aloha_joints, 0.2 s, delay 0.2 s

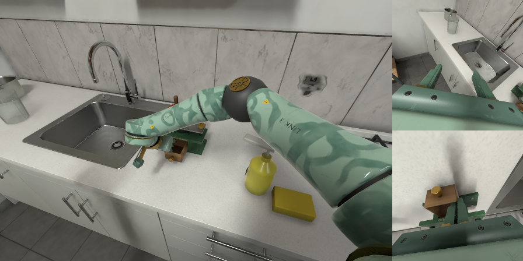R joints 99 11 -121 72 -138 89 -91, 621 -163 934, 40 -41 -82, 71 70 0, 3. L joints 52 46 -24 129 67 -116 -96, 545 287 1170, 86 7 -50, 9 -100 1, 72. Torso joints 350. Base. Head -28 38. Camera 139 -40 1399, 70 -37 -62, -46 -89 0
[0.903, 0.794, -0.427, 2.258, 1.173, -2.027, -1.673, 0.65, 1.733, 0.194, -2.106, 1.253, -2.417, 1.550, -1.581, 0.03, 0.350, 0.000, 0.000, 0.000, -0.482, 0.665]

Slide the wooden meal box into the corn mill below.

[0.903, 0.794, -0.427, 2.259, 1.174, -2.027, -1.672, 0.65, 1.734, 0.204, -2.096, 1.243, -2.400, 1.540, -1.603, 0.00, 0.350, 0.000, 0.000, 0.000, -0.482, 0.665]
